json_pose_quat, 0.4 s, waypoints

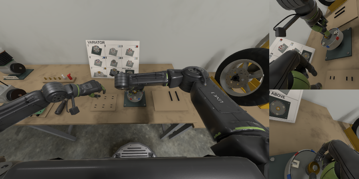R 465 -7 862, 0 0 -100, 72 -70 0, 14, tips 16 26 107, 18 66 108, 6 45 63, -10 43 56, -22 42 51. L 416 197 909, 30 -8 -95, -54 80 -24, 8, tips 15 -31 124, 15 -63 125, 6 -44 74, -10 -40 66, -21 -39 60. Base. Head -1 51. Camera 98 2 1352, 62 -1 -78, -2 -100 0
{"right": {"position": [0.465, -0.007, 0.862], "rotation": [0.001, -0.922, -0.388, -0.003], "gripper": 0.014, "thumb": [0.016, 0.026, 0.107], "index": [0.018, 0.066, 0.108], "middle": [0.006, 0.045, 0.063], "ring": [-0.010, 0.043, 0.056], "little": [-0.022, 0.042, 0.051]}, "left": {"position": [0.416, 0.197, 0.909], "rotation": [0.134, -0.301, 0.940, -0.087], "gripper": 0.008, "thumb": [0.015, -0.031, 0.124], "index": [0.015, -0.063, 0.125], "middle": [0.006, -0.044, 0.074], "ring": [-0.010, -0.040, 0.066], "little": [-0.021, -0.039, 0.060]}, "base": [0.000, 0.000, 0.000], "head": [-0.016, 0.897]}

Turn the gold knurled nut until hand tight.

{"right": {"position": [0.465, -0.008, 0.862], "rotation": [0.000, -0.922, -0.387, -0.002], "gripper": 0.015, "thumb": [0.015, 0.024, 0.107], "index": [0.018, 0.068, 0.109], "middle": [0.006, 0.044, 0.063], "little": [-0.021, 0.041, 0.051]}, "left": {"rotation": [0.134, -0.301, 0.940, -0.086], "index": [0.015, -0.064, 0.126]}}
